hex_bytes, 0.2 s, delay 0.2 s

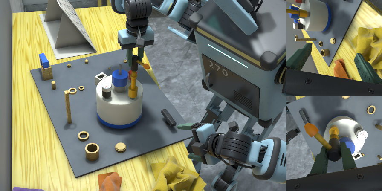R 16 778 1044, 0 100 0, -93 0 -36, 26. L 188 876 774, -48 62 62, 39 79 -48, 90. Base. Camera 1911, 4 67 74, 100 -6 0

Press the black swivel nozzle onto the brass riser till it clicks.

7FF802846800800800FFF8008008008008008002E9800800800
